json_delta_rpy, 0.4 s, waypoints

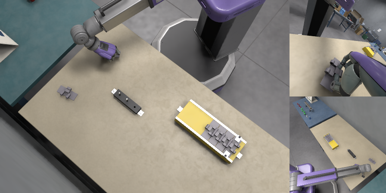R 617 62 16, 2 -1 -100, -82 57 -2, 0, tips 18 32 104, 19 62 104, 7 32 74, -8 29 67, -17 31 59. Base. Camera 801 751 1426, -16 -29 -95, -88 47 1

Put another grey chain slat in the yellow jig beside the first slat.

{"arm": {"position": {"x": -33.9, "y": 76.2, "z": 27.6}, "rotation": {"roll": -0.3, "pitch": 0.0, "yaw": -23.8}, "thumb": {"thumb_x": -0.3, "thumb_y": 2.4, "thumb_z": -1.4}, "index": {"index_x": 0.0, "index_y": -5.6, "index_z": -2.3}, "middle": {"middle_x": 0.0, "middle_y": 0.1, "middle_z": -0.5}, "ring": {"ring_x": 0.0, "ring_y": 0.1, "ring_z": -3.3}, "little": {"little_x": 1.2, "little_y": -0.4, "little_z": 1.4}}, "base": {"forward": 0.1, "left": -0.2, "turn_left": 0.0}}
